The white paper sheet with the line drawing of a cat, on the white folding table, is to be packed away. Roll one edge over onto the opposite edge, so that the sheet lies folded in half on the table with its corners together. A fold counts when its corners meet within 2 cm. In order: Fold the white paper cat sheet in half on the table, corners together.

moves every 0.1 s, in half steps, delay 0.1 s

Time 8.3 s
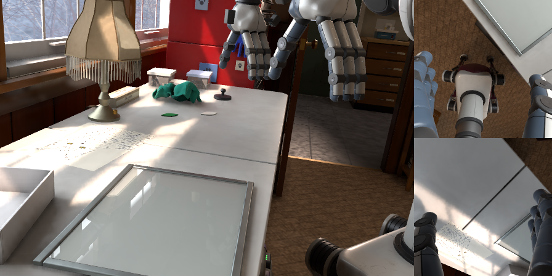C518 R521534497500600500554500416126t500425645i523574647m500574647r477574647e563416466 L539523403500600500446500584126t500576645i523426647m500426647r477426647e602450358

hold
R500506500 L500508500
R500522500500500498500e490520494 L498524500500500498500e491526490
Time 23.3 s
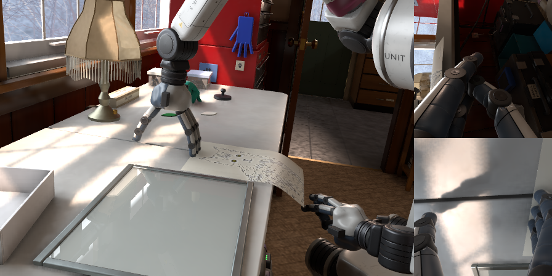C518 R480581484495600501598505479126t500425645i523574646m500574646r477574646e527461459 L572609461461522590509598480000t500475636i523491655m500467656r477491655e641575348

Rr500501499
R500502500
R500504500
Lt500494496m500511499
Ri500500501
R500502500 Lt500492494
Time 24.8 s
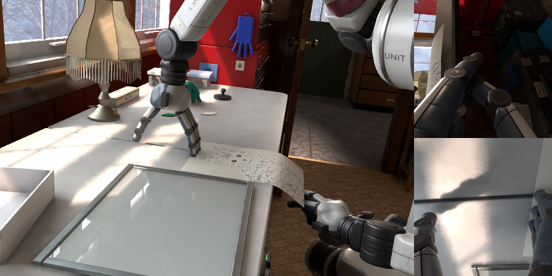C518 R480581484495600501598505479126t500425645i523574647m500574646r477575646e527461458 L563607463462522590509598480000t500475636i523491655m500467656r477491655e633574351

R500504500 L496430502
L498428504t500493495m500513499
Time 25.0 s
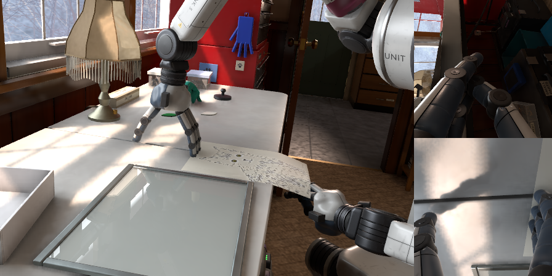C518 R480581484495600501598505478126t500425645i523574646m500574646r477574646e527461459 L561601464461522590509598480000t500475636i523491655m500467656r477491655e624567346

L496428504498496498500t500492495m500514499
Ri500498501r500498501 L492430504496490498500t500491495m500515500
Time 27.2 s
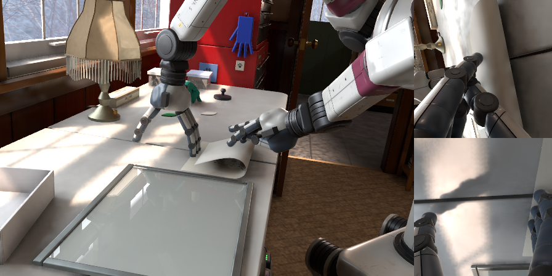C518 R480581484496600501598505479126t500425645i523574647m500574646r477574647e527461459 L525574474439554558539584463000t500473639i523491655m500459657r477491655e573500374

Ri500498501
R500506500m500499501r500500501
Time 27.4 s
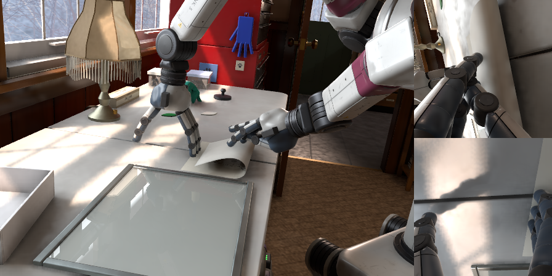C518 R480581484495600501598505478126t500425645i523574647m500574646r477574647e527461459 L526574474439554558539584463000t500473639i523491655m500459657r477491655e573500374

L500502500
R500504500 L498510502500502500500
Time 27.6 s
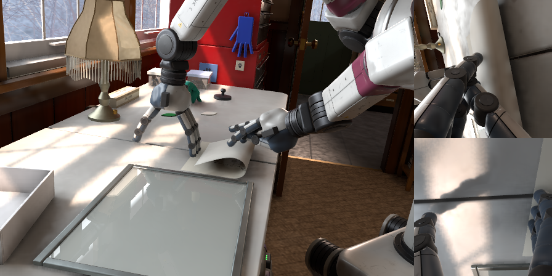C518 R480581484495600501598505478126t500425645i523574647m500574647r477574647e527461459 L526574474439554558539584463000t500473639i523491655m500459657r477491655e573500374

Rr500499500 L496518502500504500500
R500506500 L494524502500506500500
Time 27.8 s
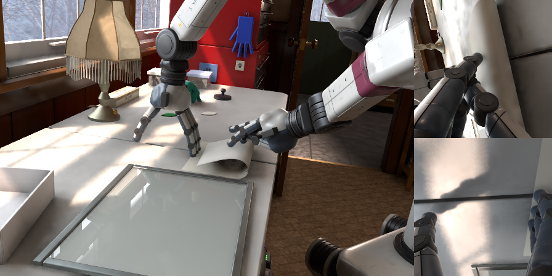C518 R480581484496600501598505478126t500425645i523574647m500574647r477574647e527461459 L525575474440554559539584462000t500473639i523491655m500459657r477491655e573500374

Rr500499499 L492526502500506500500
L494524500
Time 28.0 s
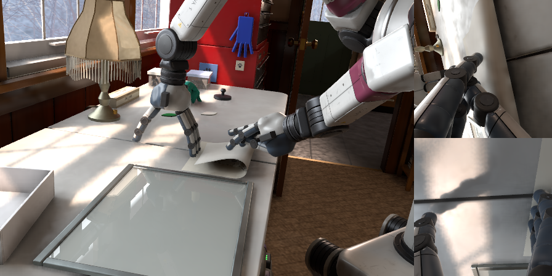C518 R480581484495600501598505478126t500425645i523574647m500574647r477574647e526461459 L525578474441554560538584462000t500473639i523491655m500459657r477491655e573502374

R500504500m500499500 L498520500
L500514500
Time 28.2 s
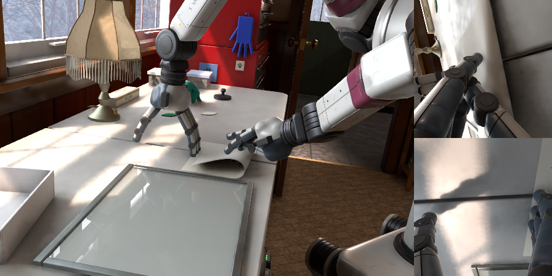C518 R480581484496600501598505478126t500425645i523574647m500574647r477574646e527461459 L524580474442554561537584461000t500473639i523491655m500459657r477491655e573505374

Rr500501500 L500510500
hold
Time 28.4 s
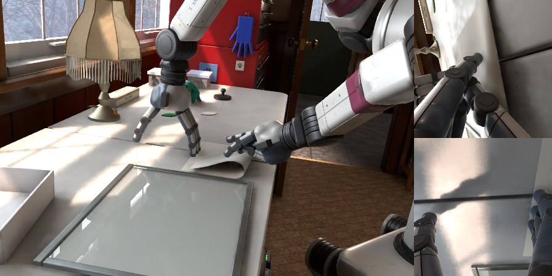C518 R480581484496600501598505478126t500425645i523574647m500574647r477573646e527461458 L524582474442554561537584461000t500473639i523491655m500459657r477491655e573506374

R500506500
hold
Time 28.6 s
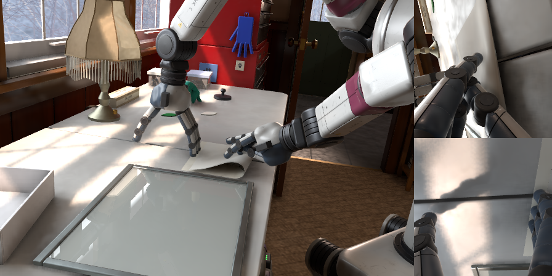C518 R480581484495600501598505478126t500425645i523574647m500574647r477574646e527461458 L524582474442554561537584461000t500473639i523491655m500459657r477491655e573507374

hold
L494502502
L490502502500502500500
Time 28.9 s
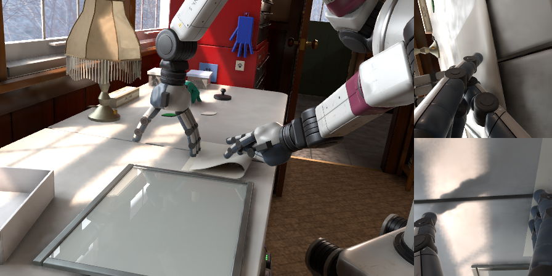C518 R480581484496600501598505478126t500425645i523574647m500574647r477574646e527461458 L524582474442554561537584461000t500473639i523491655m500459657r477491655e573507374

R500504500m500498500 L490502502e500506498
Rr500499501 L492500502e502510496
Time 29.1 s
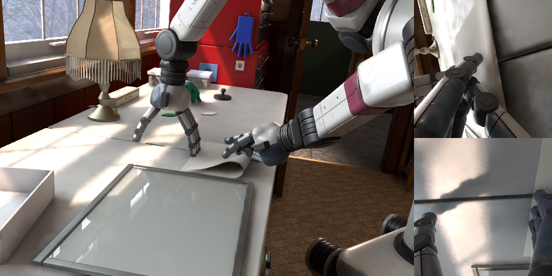C518 R480581484496600501598505478126t500425645i523574647m500574647r477574646e527461458 L523583475442554561537584461000t500473639i523491655m500459657r477491655e573507375

R500506500i500498500 Le502508498
hold
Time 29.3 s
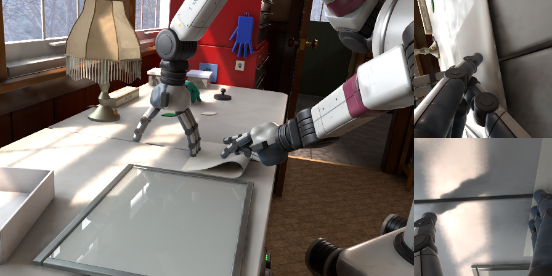C518 R480581484496600501598505478126t500425645i523574647m500573646r477574647e527461458 L522582475442554561537584461000t500473639i523491655m500459657r477491655e573508374

R500504500 L500502500
Rm500500501
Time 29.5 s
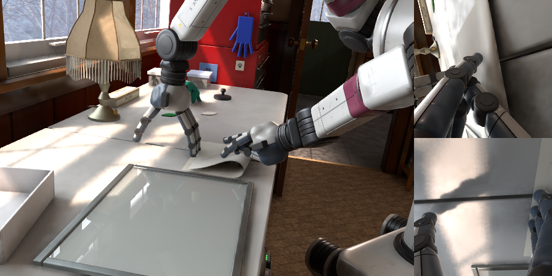C518 R480581484495600501598505478126t500425645i523574646m500573646r477574647e527461459 L523582475442554561537584461000t500473639i523491655m500459657r477491655e573508374

R500506500
R500504500i500499501
R500494500
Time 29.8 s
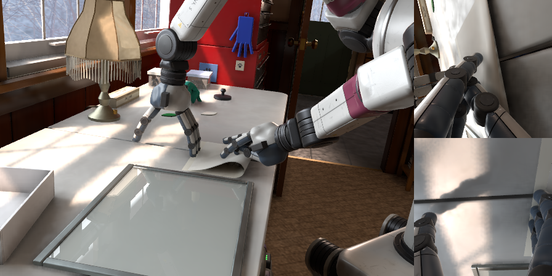C518 R480581484495600501598505478126t500425645i523574646m500573647r477574647e527461459 L522583475442554561537584461000t500473639i523491655m500459657r477491655e573508374

R502478500r500499500
R508474498i500500501
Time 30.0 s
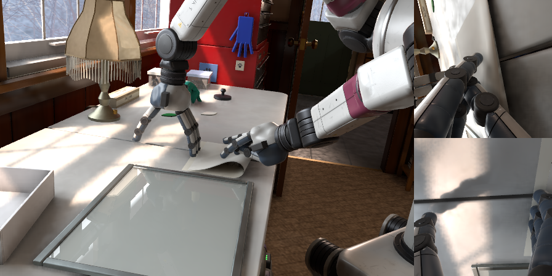C518 R480580484495600501598505478126t500425645i523573647m500573647r477574647e527461459 L522583475442554561537584461000t500473639i523491655m500459657r477491655e573508374

R518482495i500501500m500501500
R522498495m500501499
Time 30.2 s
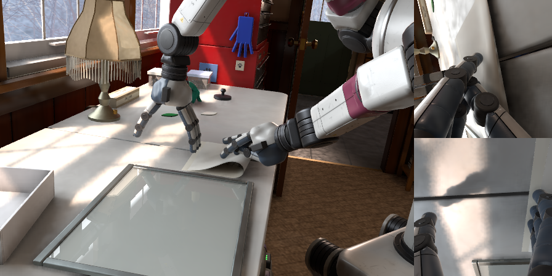C518 R481577484495600501597506478126t500425645i523573647m500573647r477573647e529459458 L522582475442554561537584461000t500473639i523491655m500459657r477491655e573508374

R522506495
R516514497r500501500
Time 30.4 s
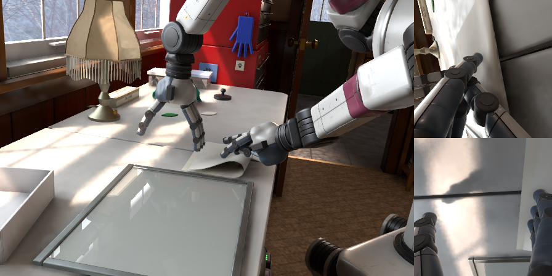C518 R483577483494600501597506478126t500425645i523574647m500574647r477573647e530457458 L522583475442554561537584461000t500473639i523491655m500459657r477491655e573508374

R508522498
R502522500
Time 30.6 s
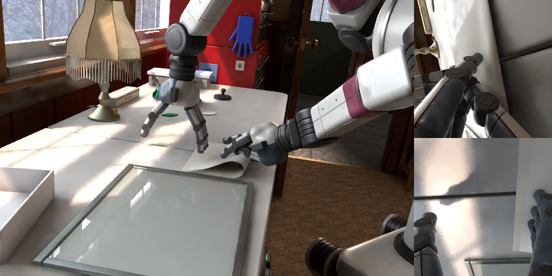C518 R485578483494600501597506478126t500425645i523574647m500574646r477574647e530457458 L522582475442554561537584461000t500473639i523491655m500459657r477491655e573508374

R498516500
hold
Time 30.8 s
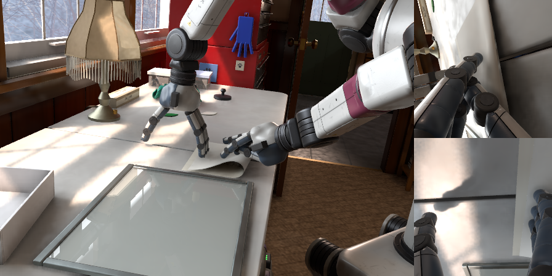C518 R485580483495600501597506478126t500425645i523574647m500574646r477574647e529458458 L522583475442554561537584461000t500473639i523491655m500459657r477491655e573508374

Rr500499500
hold
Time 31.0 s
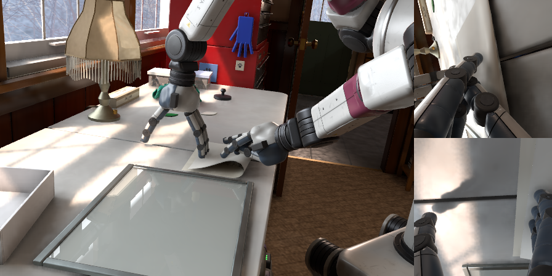C518 R485581483495600501598505479126t500425645i523574647m500574646r477575647e529459458 L523582475442554561537584461000t500473639i523491655m500459657r477491655e573508374

Ri500499500m500499501
hold
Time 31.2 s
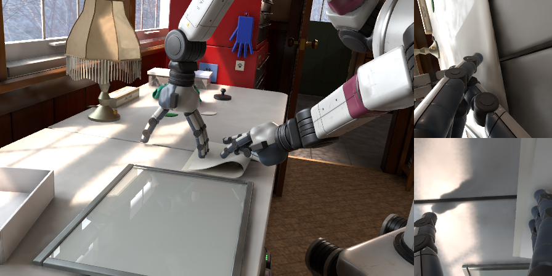C518 R485581483495600501598505479126t500425645i523574647m500574646r477575646e529459458 L522583475442554561537584461000t500473639i523491655m500459657r477491655e573508374

hold
Ri500499500
Rr500498500
Rr500498501
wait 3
Le502514492
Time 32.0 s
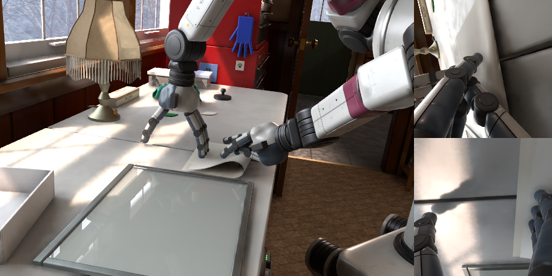C518 R485581483496600501598505479126t500425645i523574646m500574647r477574647e528459458 L522583475442554561537584461000t500473639i523491655m500459657r477491655e573508374

Ri500498501 Le505526486
Rm500499500 L498492500498500498500e505516486
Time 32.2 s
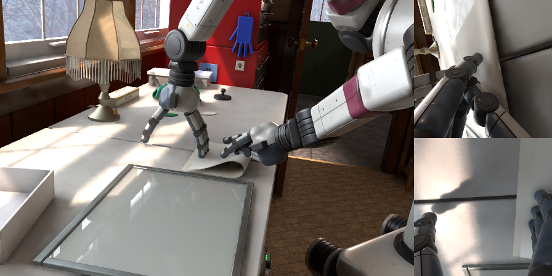C518 R485581483496600501598505479126t500425645i523574646m500574647r477574647e528459458 L522582475442554561537584461000t500473639i523491655m500459657r477491655e573509374

L498472500496500496500e498478498
L500456494492498494500e496440504
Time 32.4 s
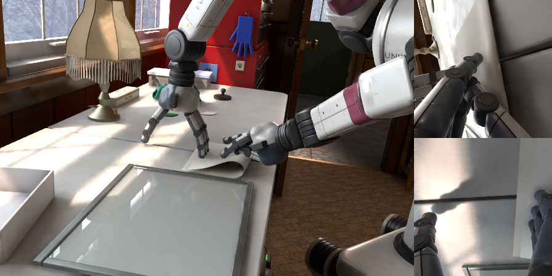C518 R485581483496600501598504479126t500425645i523574646m500574647r477574647e528459458 L522582475443554561537584460000t500473639i523491655m500459657r477491655e574511372

L505452480492494494500e500424498
L510460460494488494500e507440480
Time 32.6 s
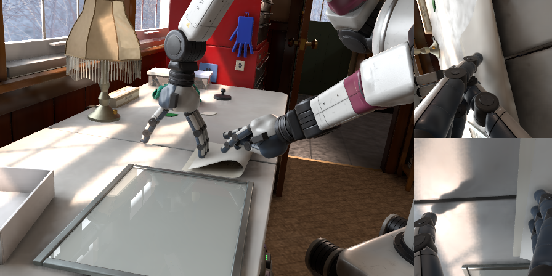C518 R485581483496600501598504479126t500425645i523574646m500574646r477574647e528459458 L522578474443557559539582459000t500473639i523491655m500459657r477491655e573506372

L517478439498482498500e514476455
L518498427502478500500t500490493m500522499e519510441
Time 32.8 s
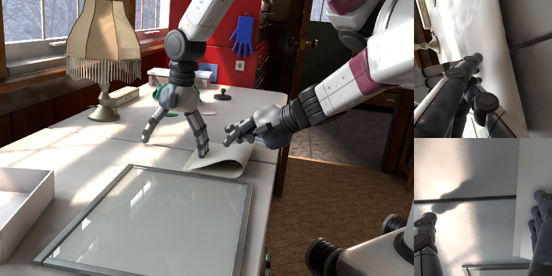C518 R485581483495600501598505478126t500425645i523574646m500574646r477574647e528459458 L524573470442560556543580458000t500473639i523491655m500459657r477491655e574499371

L517516431502480502500m500521499e519522449
L513530449500484502500t500491493m500521499e514528467
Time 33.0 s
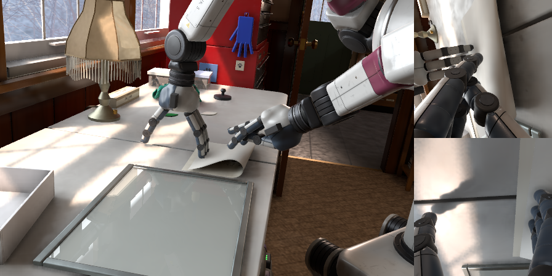C518 R485581483496600501598504478126t500425645i523574646m500574646r477574647e528459458 L525572463438559552546581462000t500473639i523491655m500458657r477491655e576500364

L507544474t500491494m500520499e507538486
L502548492500496500500t500490493m500520499e502540498
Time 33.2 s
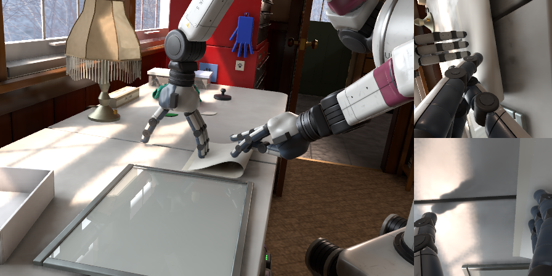C518 R485581483496600501598504478126t500425645i523574646m500574646r477574647e528459458 L527575457435559548547581465000t500474640i523491655m500458657r477491655e577502360

Rr500498500 L498536498m500528497
L500522500t500492494m500528498
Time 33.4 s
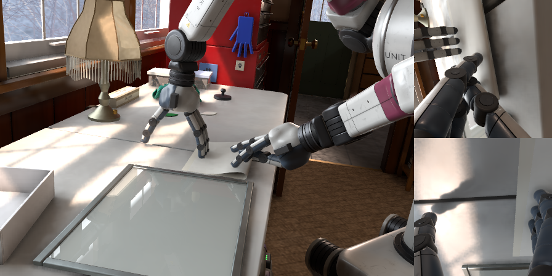C518 R485581483496600501598505479126t500425645i523574646m500574646r477574647e528459458 L527580456434559547548581466000t500472638i523491655m500460657r477491655e578507360

Ri500498501 L500510500t500491493m500528498
hold
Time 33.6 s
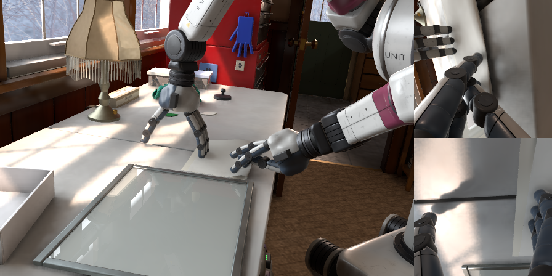C518 R485581483496600501598505479126t500425645i523574646m500574646r477574646e528459458 L527583455434558547548581466000t500471638i523491655m500462657r477491655e578509360

hold
Rr500499501 Lt500490492m500528499
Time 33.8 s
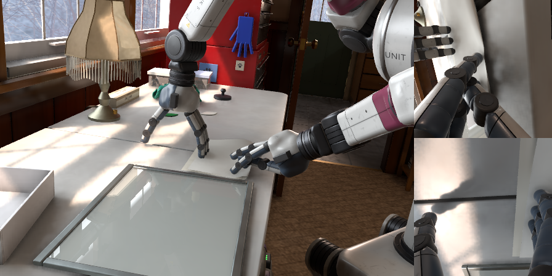C518 R485581483495600501598505479126t500425645i523574647m500574646r477573646e529459458 L527583455434558547548581466000t500472639i523490656m500462657r477491655e578509360

hold
Lm500528498e507526486
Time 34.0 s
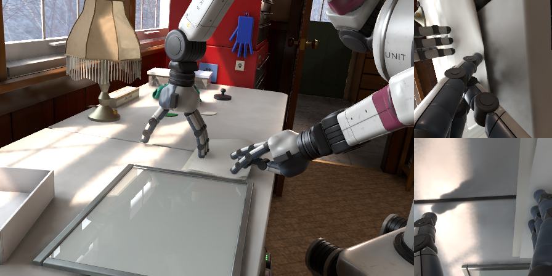C518 R485581483496600501598505479126t500425645i523574647m500574646r477574646e529459458 L527583455434558547548581466000t500473639i523490656m500461657r477490656e578509360

Rr500499501 Li500501500e517558473
Rm500499501 L498502500t500488491m500527498e526576469
